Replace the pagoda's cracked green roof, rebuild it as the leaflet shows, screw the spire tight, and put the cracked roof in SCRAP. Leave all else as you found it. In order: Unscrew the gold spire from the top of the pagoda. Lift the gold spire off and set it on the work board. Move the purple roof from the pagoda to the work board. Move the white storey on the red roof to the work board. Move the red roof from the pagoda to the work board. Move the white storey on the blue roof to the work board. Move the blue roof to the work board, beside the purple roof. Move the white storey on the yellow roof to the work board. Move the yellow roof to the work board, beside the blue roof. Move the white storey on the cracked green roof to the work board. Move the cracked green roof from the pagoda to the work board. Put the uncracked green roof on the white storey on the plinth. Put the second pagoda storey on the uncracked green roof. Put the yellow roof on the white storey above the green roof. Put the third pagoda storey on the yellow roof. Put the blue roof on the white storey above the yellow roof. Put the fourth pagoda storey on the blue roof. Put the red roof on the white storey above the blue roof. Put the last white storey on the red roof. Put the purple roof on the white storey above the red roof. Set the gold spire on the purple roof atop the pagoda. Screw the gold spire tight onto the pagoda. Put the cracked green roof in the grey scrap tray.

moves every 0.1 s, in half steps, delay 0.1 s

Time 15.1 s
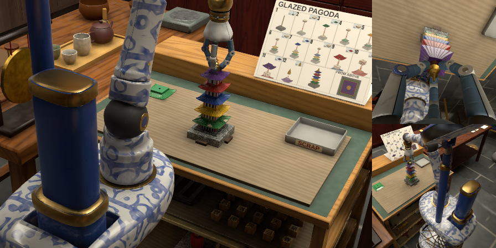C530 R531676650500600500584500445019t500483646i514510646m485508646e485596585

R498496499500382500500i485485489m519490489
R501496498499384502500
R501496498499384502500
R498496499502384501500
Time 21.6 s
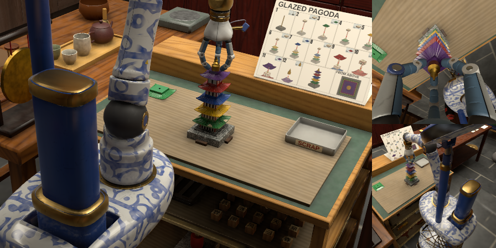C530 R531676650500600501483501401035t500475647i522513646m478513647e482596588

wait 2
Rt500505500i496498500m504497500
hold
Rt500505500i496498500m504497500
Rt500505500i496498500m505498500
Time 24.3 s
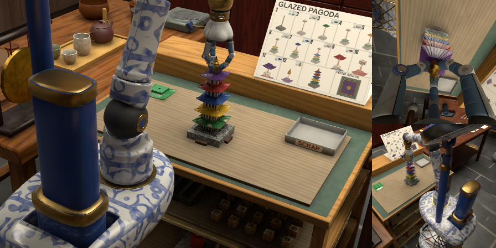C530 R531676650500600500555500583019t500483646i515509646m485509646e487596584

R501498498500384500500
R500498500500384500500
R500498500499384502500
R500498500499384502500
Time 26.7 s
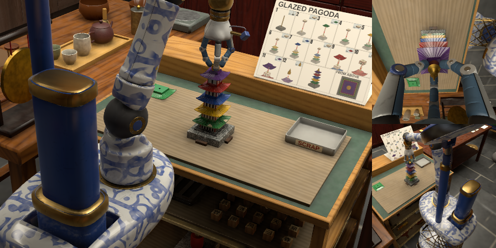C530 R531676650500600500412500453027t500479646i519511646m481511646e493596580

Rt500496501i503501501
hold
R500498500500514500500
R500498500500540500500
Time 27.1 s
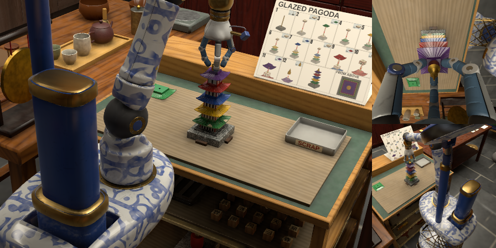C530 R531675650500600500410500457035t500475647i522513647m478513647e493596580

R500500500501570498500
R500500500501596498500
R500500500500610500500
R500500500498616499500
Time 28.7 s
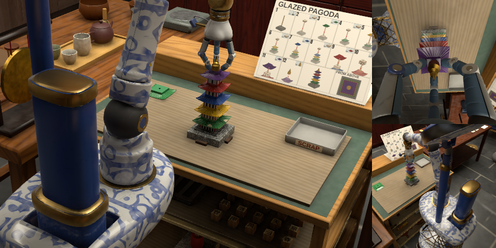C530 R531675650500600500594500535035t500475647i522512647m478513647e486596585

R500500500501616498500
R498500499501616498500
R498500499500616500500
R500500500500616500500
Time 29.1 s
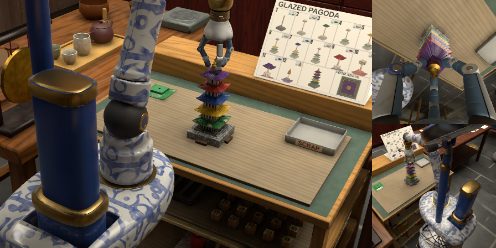C530 R531676650500600500580500440035t500475647i522512647m478513647e484596586

R500500500498616499500
R500500500498616499500
R500498500500604500500
R500498500500582500500e498500499
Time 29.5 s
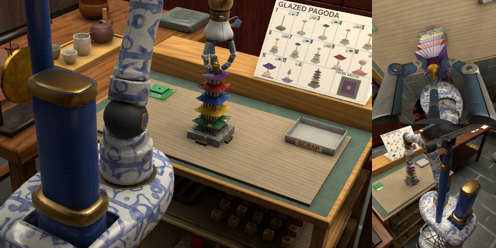C530 R531676650500600500517500401035t500475647i522512647m478513647e482596587

R500500500498554499500
R500500500500524500500
hold
hold
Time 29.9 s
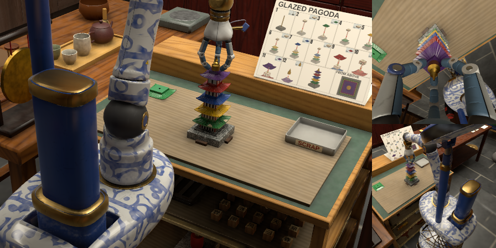C530 R531676650500600500483500401035t500475647i522512647m478513647e482596588

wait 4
R500502500
hold
R500500500
hold
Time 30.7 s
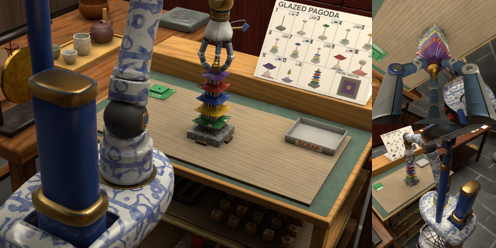C530 R531676650500600500483500401035t500475647i522512647m478513647e482596588

Rt500503500i498499500m502499500
Rt500506500i496498500m504497500
Ri496498500
Rt500506500i496498500m504497500
Rt500506500i496497500m504498500
Rt500501500i496497500m504498500
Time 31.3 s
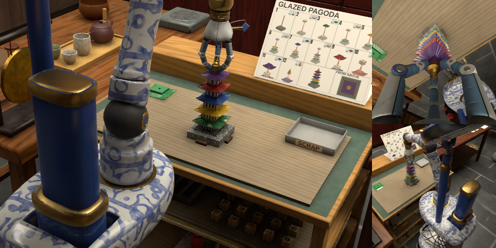C530 R531676650500600500483500401025t500480647i518511647m482510647e482596588

Ri499500500m505498500
Rt500506498i496498498m504498498
Rt500513495i488493494m511494494
Rt500516493i484491491m514492492
R501500498498496499500t500515493i484491491m515491492
R500498497500474500500t500516492i483490490m516490490
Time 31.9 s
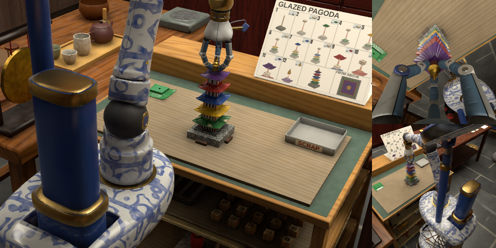C530 R531676651500600500484500401019t500483647i516509646m485509646e482596588

R498498499500446500500t500517491i482489489m519489488
R500498497500416500500t500518491i481488488
R500498497500392500500
R501498498500384500500
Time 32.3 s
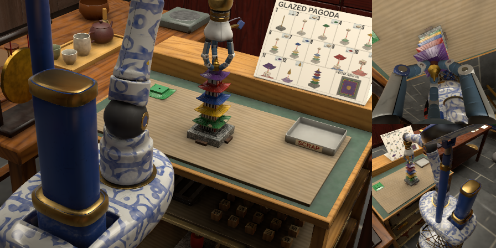C530 R531676651500600500532500405019t500483647i515509646m485509646e483596587

R501498498500382500500
R501498498500382503500
R501498498500382503500
R501498498500384500500
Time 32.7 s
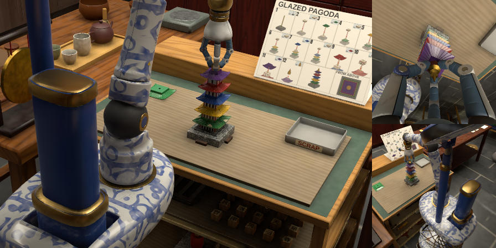C530 R531676651500600500594500465019t500483647i515508646m485509646e485596585

R501498498500384500500
R501498498500384500500
R501498498500384500500
R501498498499384502500
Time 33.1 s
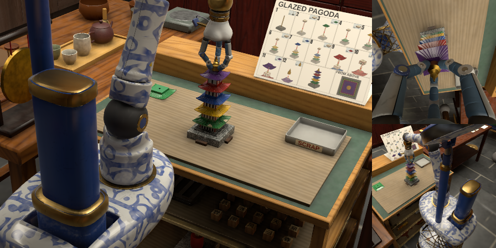C530 R531676650501600500586499551019t500483647i516508646m485509646e487595584

R503498500499384502500
R502498501502382501500i480489488m519487488
R500498500502382501500
R500498500500384500500
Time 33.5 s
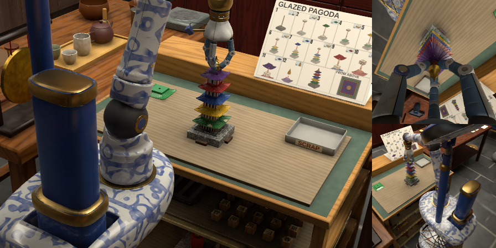C530 R531676650500600500514500599019t500483647i515509646m485509646e489596583

R502498501500384500500
R502498501499384502500
R500498500499384502500
R500498500500384500500
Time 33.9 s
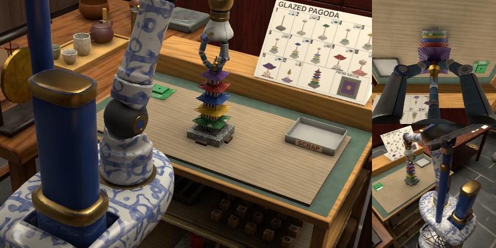C530 R531676650500600500432500574019t500483647i515509646m485508646e491596582

R500498500502384501500
R500498500502384501500
R500498500500386500500
R500498500500406500500
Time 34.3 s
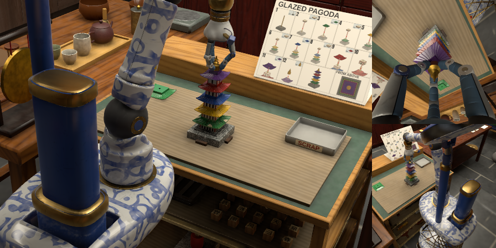C530 R531676650500600500400500505019t500483647i515509646m485508646e492596581

R500498500500430500500
R500498500500462500500
R500498500500488500500
Rt500513494i487492493m514491492
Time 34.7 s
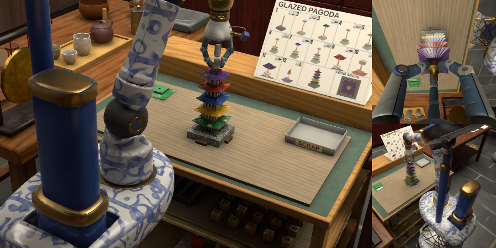C530 R531676650500600500412500453019t500483647i515509646m484508646e494596580

R498498499500500500500
Rt500510496i490494495m511493494
Rt500504499i497498499m504498499
Rt500499500i501500500m500501500
Ri501501500m499501500
Rt500499499i501501499m499501499
Rt500498499i502501499m498501499
Rt500494499i505503500m495503500
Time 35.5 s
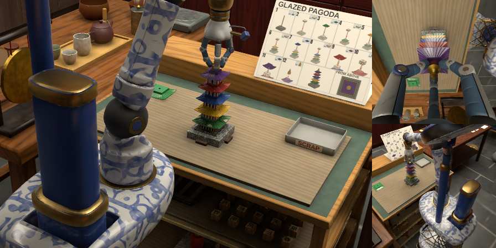C530 R531676650500600500412500453023t500480647i517510647m482510647e493596580

Rt500492499i505503500m495503500
Rt500495500
Ri502501500m499501500
R500500500500504500500t500501500
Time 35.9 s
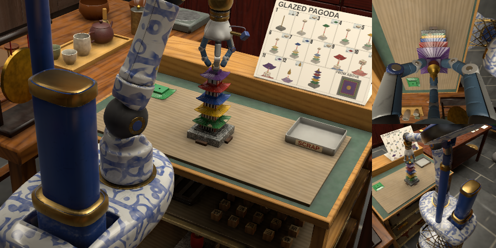C530 R531676650500600500412500453036t500473646i522513646m478512646e493596580

R500500500500528500500
R500500500500556500500
R500498500500584500500
R500498500500604500500
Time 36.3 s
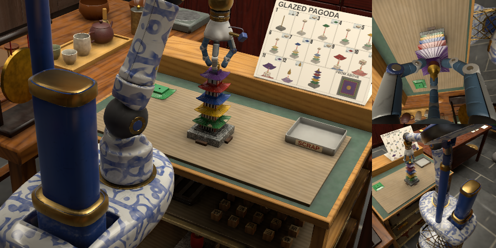C530 R531676650500600500402500481035t500474646i522513646m478513646e492596580

R500500500500614500500
R500500500498616499500
R500500500498616499500
R500500500500616500500
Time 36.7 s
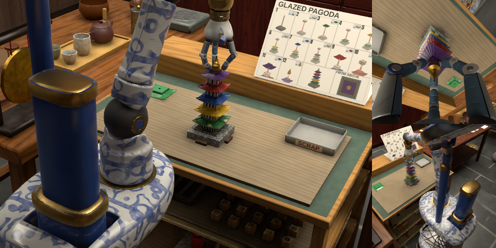C530 R531676650500600500415500553035t500474646i522513646m478513646e491596581

R500500500500616500500
R500500500500616500500
R500500500500616500500
R500500500498616499500
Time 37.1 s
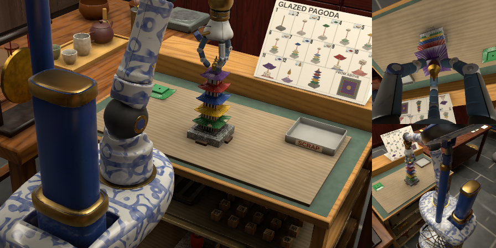C530 R531676650500600500499500600035t500474646i522513646m478513646e488596583

R500500500498616499500
R500500500501616498500
R500498500501616498500
R498498499500616500500
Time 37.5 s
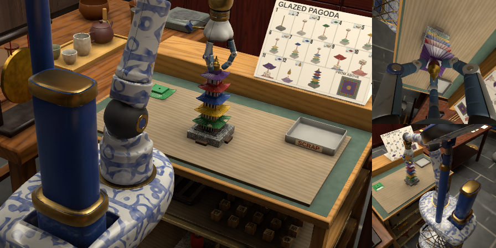C530 R531676650500600500569500572035t500474646i522513646m478513646e487596584

R500500500500616500500
R500500500500616500500
R500500500500616497500
R500500500500616497500
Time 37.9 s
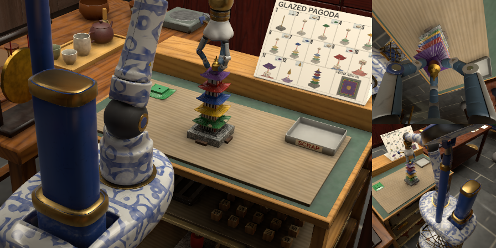C530 R531676650500600500600500492035t500474646i522513646m478513646e485596585

R500500500500616500500
R500500500500616500500
R500500500500616500500
R498500499500612497500
